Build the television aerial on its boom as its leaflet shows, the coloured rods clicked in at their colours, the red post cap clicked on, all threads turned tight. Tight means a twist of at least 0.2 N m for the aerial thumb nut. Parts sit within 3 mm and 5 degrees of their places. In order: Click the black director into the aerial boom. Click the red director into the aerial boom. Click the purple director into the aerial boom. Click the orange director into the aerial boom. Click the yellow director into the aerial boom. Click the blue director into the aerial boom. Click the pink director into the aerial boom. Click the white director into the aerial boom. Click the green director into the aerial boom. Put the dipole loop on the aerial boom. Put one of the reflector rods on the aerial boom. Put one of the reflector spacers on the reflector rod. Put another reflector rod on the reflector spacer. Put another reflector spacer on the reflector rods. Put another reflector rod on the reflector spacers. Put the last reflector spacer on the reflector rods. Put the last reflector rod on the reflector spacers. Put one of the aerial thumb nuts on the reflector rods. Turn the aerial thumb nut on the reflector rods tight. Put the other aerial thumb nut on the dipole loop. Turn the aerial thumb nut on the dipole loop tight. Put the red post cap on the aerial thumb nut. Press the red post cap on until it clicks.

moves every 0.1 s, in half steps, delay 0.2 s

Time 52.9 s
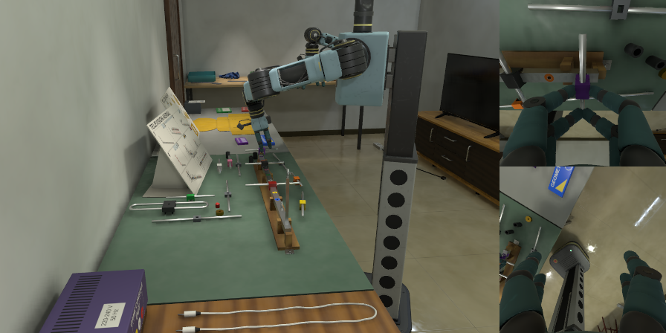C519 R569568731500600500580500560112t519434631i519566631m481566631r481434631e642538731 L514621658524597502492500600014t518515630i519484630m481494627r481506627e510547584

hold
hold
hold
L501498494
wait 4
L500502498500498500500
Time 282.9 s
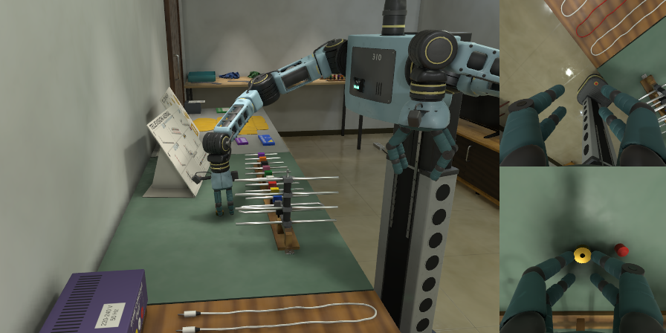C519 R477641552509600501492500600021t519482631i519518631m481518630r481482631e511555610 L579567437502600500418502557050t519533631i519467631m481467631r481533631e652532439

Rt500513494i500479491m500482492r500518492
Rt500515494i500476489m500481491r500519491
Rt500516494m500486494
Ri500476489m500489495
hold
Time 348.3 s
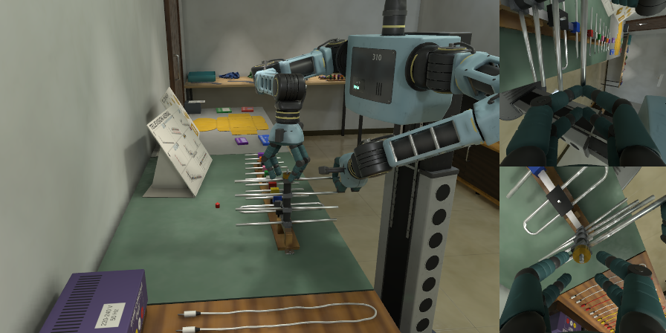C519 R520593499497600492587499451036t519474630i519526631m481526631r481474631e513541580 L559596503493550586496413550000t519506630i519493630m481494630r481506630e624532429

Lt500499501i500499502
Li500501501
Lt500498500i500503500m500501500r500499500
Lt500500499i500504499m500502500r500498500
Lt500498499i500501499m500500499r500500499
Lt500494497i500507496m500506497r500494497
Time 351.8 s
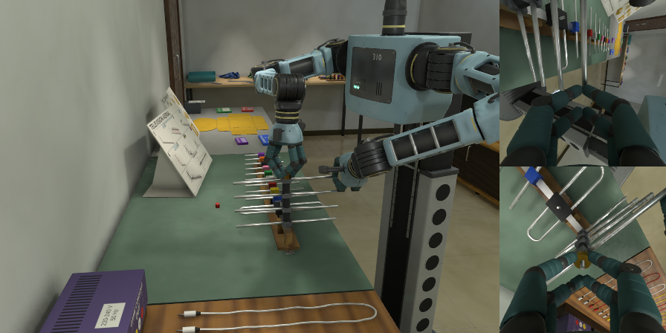C519 R520593501496600492581499442012t519485629i519514630m481505626r481496626e513541581 L559596503493550586496413550000t519506631i519493630m481493630r481506630e624532429

R498498500500512500500
R498498500500514500500i500457466 Lt500497499
R498498500498514500500 Lt500495498i500506498m500506498r500494498
R498498500498514500500
R496498500498514500500
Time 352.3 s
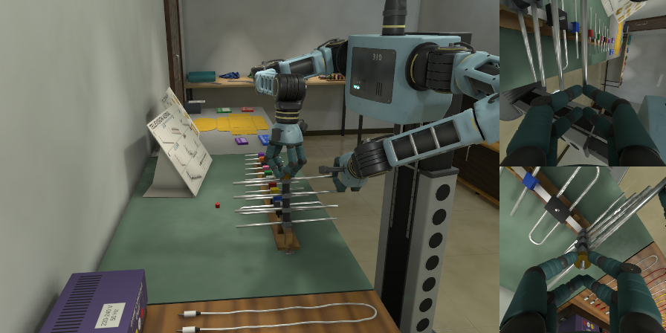C519 R519593501495600493576499435012t519486629i519514630m481505626r481496626e513541581 L559596503493550587496413550000t519506631i519493630m481493630r481507630e624532429

R496498498500512500500 Lt500497499i500502499m500502499r500498499
Rt499524485i500468473m500466472r500533472 Lt500495498i500504498m500504498r500496498
R498498496500506500500t499522488i500473479m500469476r500531476 Lt500497499i500502499m500502499r500498499
Rt499495505i500512507m500508505r500491505 Lm500502499
R498498496498506502500t499501501i500498501m500495499r500505499 Lt500498499r500498499
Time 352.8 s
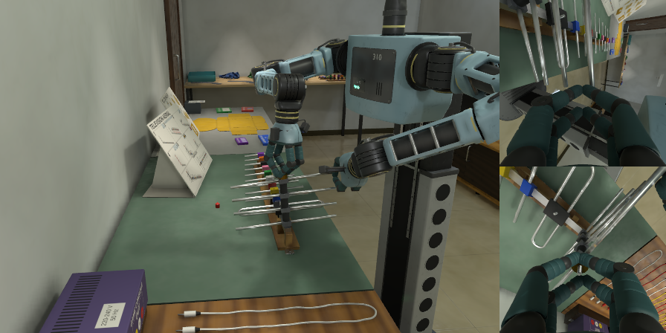C519 R519593502495600494571499429000t519492627i519501625m481505626r481496626e513542581 L559596504493550586496413550000t519506631i519493630m481493630r481506630e624532429

Rt499495503i500509505m500506504r500494504
R498502496498508500500t500504498i500496499m500493497r500507497
R496502498500510500500t500511495i500488494m500484492r500516492
R496502498500512500500t500508497i500494497m500489495r500511495
R496502498500512500500t499506498i500497499m500494497r500507497
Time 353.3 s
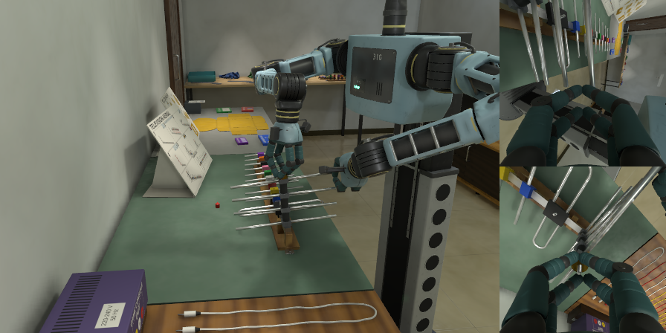C519 R519592502494600494568499427000t519488630i519502627m481508629r481493629e513541581 L559596503493550586496413550000t519506631i519493630m481493630r481507630e624532429

R496500500498512500500t499503500i500500501m500497499r500503499
R494500499498514500500t499502500i500502502m500499500r500502500
R494502499498514502500t500501500i500503502m500500501r500500501
R496502498500514502500i500504502m500501500r500499500
R496502498500514502500t500500499i500505502m500501500r500499500
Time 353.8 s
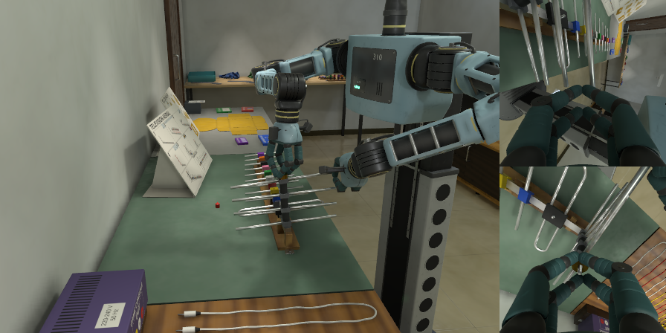C519 R519592502494600494562499422000t519489630i519502627m481507629r481494629e513542581 L559596503493550586496413550000t519506631i519493630m481493630r481507630e624532429

R494502497500514500500t500501500i500504503
R494502499498512500500i500505503
R494502499498512500500
R494502499498514502500t500501500i500506503m500500501r500499501
R494502499498514502500m500501501
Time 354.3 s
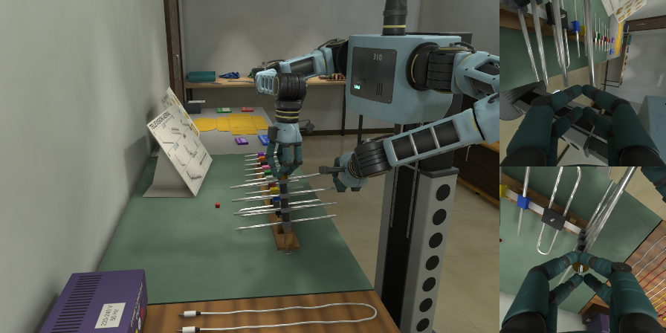C519 R519592502494600495555499417000t519488631i519501627m481508630r481492630e513542581 L559596503493550586496413550000t519506631i519493630m481493630r481507630e624532429

R494502499498514502500i500510503m500503501r500496501
R494502499500514500500
R494502499500514500500
R494502499500512500500t500499500i500513504m500503500r500497500
R494502499498510502500i500515505
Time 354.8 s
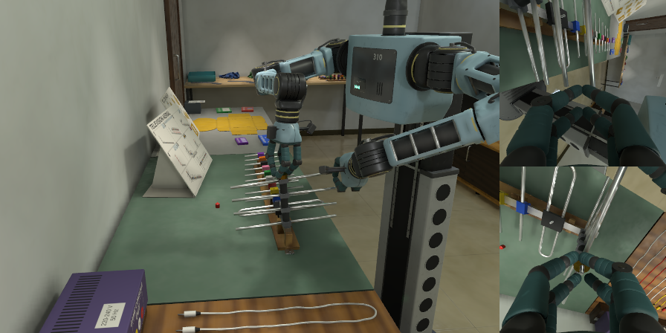C519 R519592503493600495548499412000t519488631i519502627m481510631r481490631e513542581 L559596503493550586496413550000t519506631i519493630m481493630r481507630e624532429

R494502497498506502500i500517506
Ri500518506
R496502496i500520506
Ri500522507
Ri500523507
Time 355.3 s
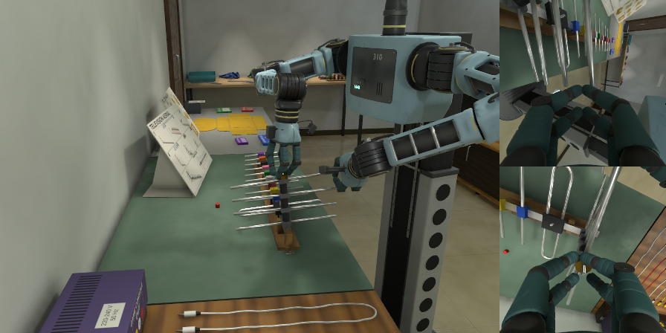C519 R518592503493600496543499410001t519487631i519504627m481513631r481487631e513542581 L559596504493550586496413550000t519506631i519493630m481493630r481507630e624532429

R500500498500500500500i500525507
Ri500526507
R502500502i500512502
Ri500492498
Ri500486497
Ri500486497
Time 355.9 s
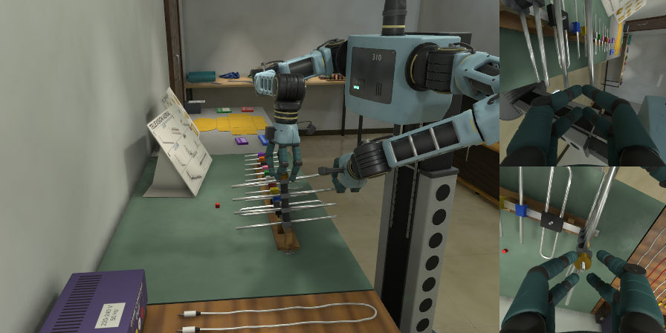C519 R518593502493600496543499410026t519486631i519529634m481513631r481487631e513542581 L558596503493550587496413549000t519506631i519493630m481493630r481507630e624532429

hold
Ri500494498
Ri500495499
Rt500499500i500498499m500502500r500498500
Rt500487500i500509499m500512500r500488500
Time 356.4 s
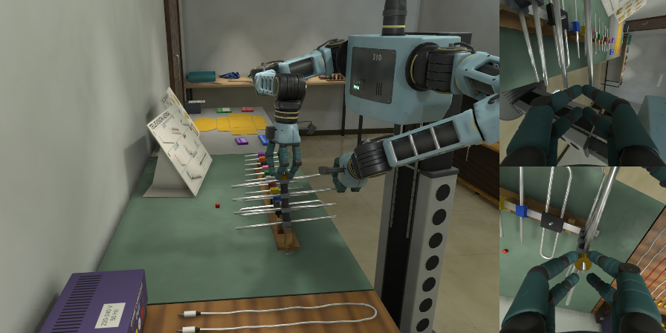C519 R518593503493600496543499410012t519486631i519515631m481513631r481487631e513542581 L559596503493550586496413550000t519506631i519493630m481493630r481507630e624532429

Ri500512499
Rt500491500i500512499
Rt500498500i500505500
hold
hold
Ri500499500
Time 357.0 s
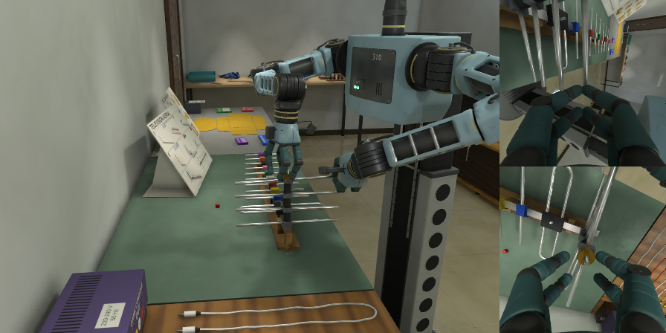C519 R518593503493600496543499410035t519475631i519526631m481525631r481475631e513542581 L559596503493550586496413550000t519506631i519493630m481493630r481507630e624532429

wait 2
R502498498
R503498492502496500500
R505498490502476500500
R507500491500450502500
R509500491500414502500
R513500491498386500500
R517498491500368500500
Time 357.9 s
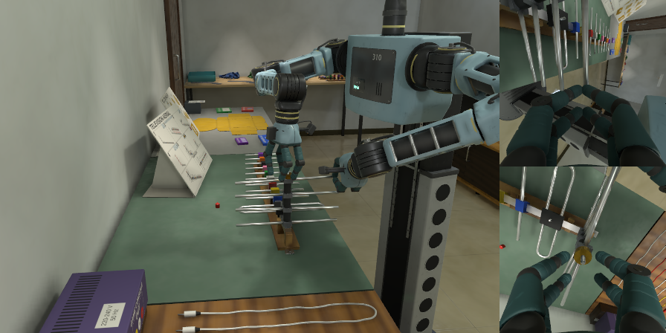C519 R518593501493600496552500414034t519475631i519526631m481525631r481475631e513542580 L559596503493550586496413550000t519506631i519493630m481493630r481507630e624532429

R521498494500360500500
R522498498500356502500
R522498500498358500500
R520498504498376500500
R514500505498402500500
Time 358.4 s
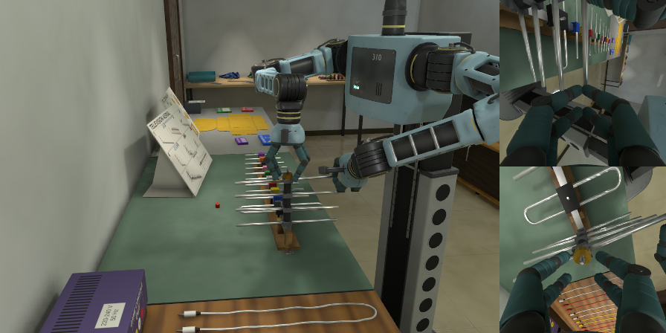C519 R522593499499600492598500482034t519475631i519525631m481525631r481475631e513540580 L559596503493550586496413550000t519506631i519493630m481493630r481507630e624532429

R510500505500436500500
hold
hold
hold
R502498504
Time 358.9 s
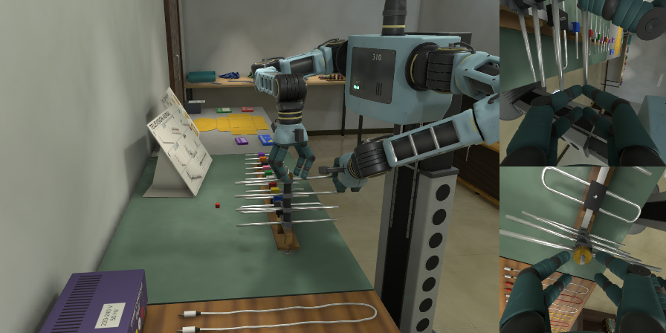C519 R524593499504600492590500543034t519475631i519525631m481525631r481475631e513539580 L559596503493550586496413550000t519506631i519493630m481493630r481507630e624532429

hold
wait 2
Rt500506500i500495500m500495500r500506500
Rt500512500i500489500m500489500r500512500
Rt500511500i500489500m500489500r500512500
Rt500503500i500496500m500495500r500505500
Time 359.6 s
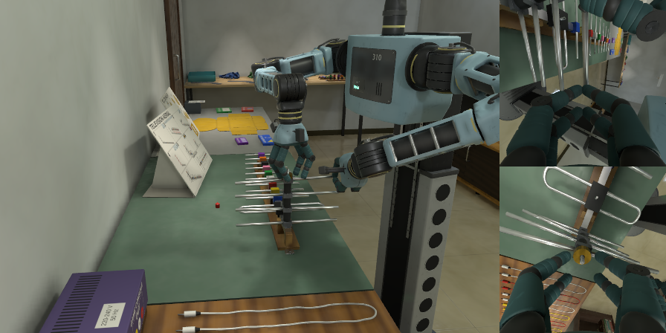C519 R524593500504600493589500545029t519478631i519523631m481523631r481477631e513539580 L559596503493550586496413550000t519506631i519493630m481493630r481507630e624532429

Rt500498499i500501500m500495500r500504500
Rt500515493i500479491m500482492r500518491
Rt500528486i500463478m500466479r500534478
Rt500536478i500453463m500459465r500541465
Ri500453462m500465469r500535469
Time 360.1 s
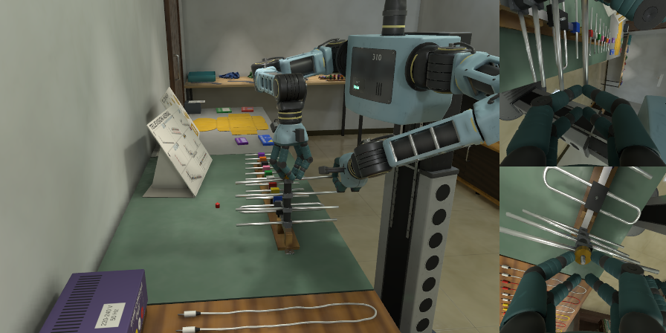C519 R524593500504600493589500545018t519484630i519518631m481507628r481494628e513539580 L559596503493550586496413550000t519506631i519493630m481493630r481507630e624532429

Rt500533479i500453463m500466470r500534471
Ri500453464m500466471r500533472
Rt500532480i500454464m500467471
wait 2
R500498502500506500500
R500498502500512500500
R500498502500518500500
R500498502498520500500
R500498502
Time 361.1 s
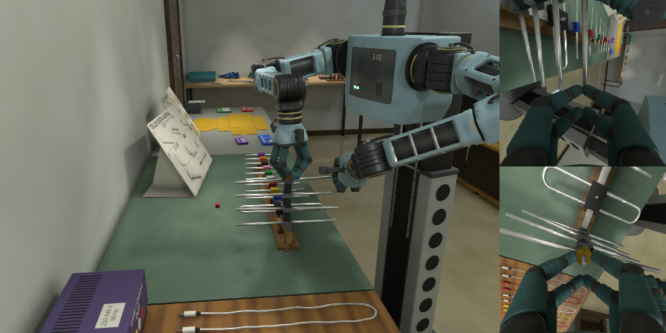C519 R524593499504600493590499543016t518485630i519518631m481505627r481496627e513539580 L559596503493550586496413550000t519506631i519493630m481493630r481507630e624532429

hold
hold
hold
hold
Rt501518492i500472486m500481488r500519488
Rt501500500i500501500m500499500r500499500
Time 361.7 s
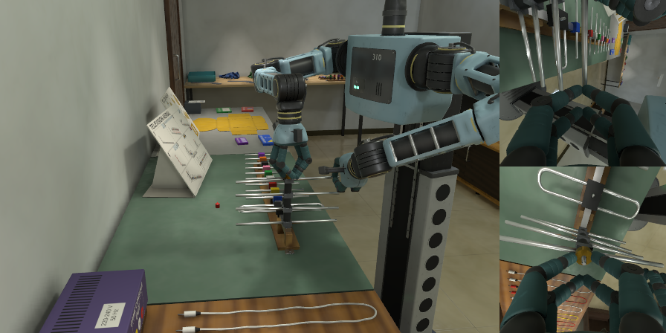C519 R524593499504600492593499536016t518485630i519518631m481505627r481496627e513539580 L559596503493550586496413550000t519506631i519493630m481493630r481507630e624532429

Rt500498500i500502500m500502500r500498500
Rt500496500i500504500m500504500r500496500
Rt500492500i500507500m500511501r500489501
Rt500491500i500507500m500513502r500486503
Rt501493500i500502500m500512503r500487503
Rt501499500m500508502r500491502
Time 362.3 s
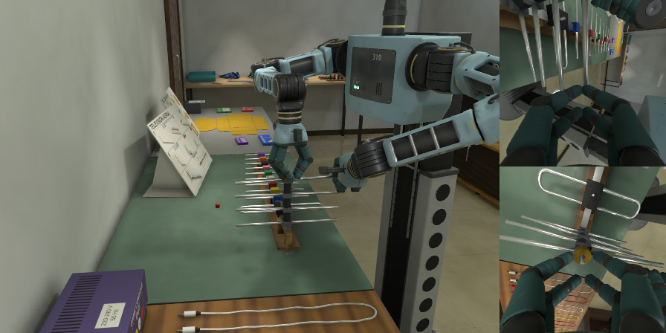C519 R524593499504600492593500536030t518478631i519524631m481513628r481488628e513539580 L559596503493550586496413550000t519506631i519493630m481493630r481507630e624532429

Rm500505502
Rm500503501r500497501
Rr500498501
hold
Rm500501500
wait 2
Rt500501500i500496499m500496499r500504499 L503494494t500501499i500500499m500500499r500500499
Rt500508498i500486496m500486496r500514496 L504488482498498500500t500512501i500489501m500489501r500511501
Rt500503500i500494499m500494499r500506499 L507478464492494499500t500524501i500477501m500478501r500522501
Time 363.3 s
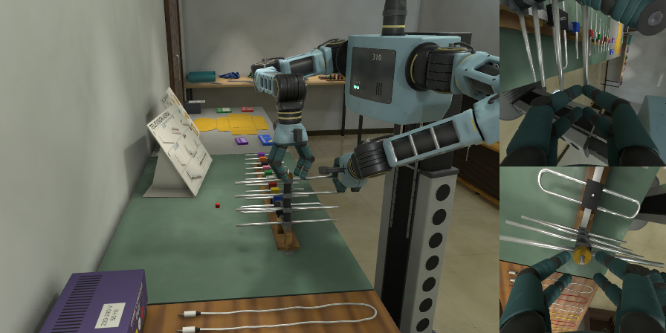C519 R524593499504600492594500535033t519475631i519525631m481524631r481476631e513539580 L559596503493550586496413550000t519506631i519493630m481493630r481507630e624532429

Rt500499501i500502501m500503501r500497501 L513466447482486498500t500525501i500475501m500476501r500524501
Ri500506502 L523454424468474495500
R502496502i500506501 L532444404457464490500
R502488502i500503500 L542436389449456486500i500497500
R502478504i500501500 L546434382445452483500t500500499
